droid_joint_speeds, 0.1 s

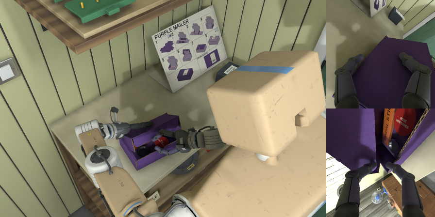R joints 49 26 -98 114 26 -53 -110, 420 6 104, 71 54 -45, -55 3 -83, 21, tips 0 -18 147, 0 20 147. L joints 72 2 -89 21 -43 50 166, 537 1 102, 6 -88 -47, -73 -36 58, 86, tips 0 53 146, 0 -49 147. Torso joints 553. Base. Camera -140 397 1053, 54 -41 -74, -60 -80 0

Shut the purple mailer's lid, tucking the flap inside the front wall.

[-0.01, 0.03, 0.29, 0.01, -0.80, -0.09, 0.64, 0.86, 0.000, 0.016, -0.006, 0.000, 0.000, 0.000, -0.08, 0.10, 0.24, 0.17, -0.11, -0.24, -0.37, 0.32, 0.000, -0.018, 0.004, 0.000, 0.000, 0.000, 0.000, 0.000, 0.000, 0.00]
